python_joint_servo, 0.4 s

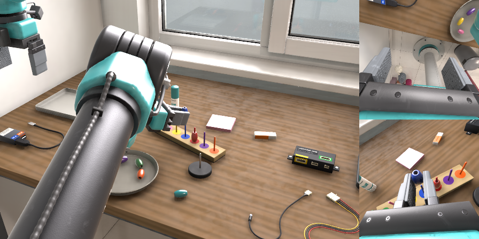R joints -17 80 72 -112 73 -40, 844 -21 87, 70 -64 -33, -68 -74 -1, 17. L joints -6 30 102 -25 53 22, 618 279 277, 0 0 -100, 0 -100 0, 94. Camera 28 -360 584, 80 34 -50, 39 -92 -1
right.servo_j([-0.299, 1.394, 1.264, -1.958, 1.273, -0.696])
right.gripper.move(0.017)
left.servo_j([-0.099, 0.528, 1.773, -0.440, 0.925, 0.381])
left.gripper.move(0.094)

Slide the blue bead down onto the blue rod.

right.servo_j([-0.288, 1.418, 1.248, -1.969, 1.270, -0.690])
right.gripper.move(0.016)
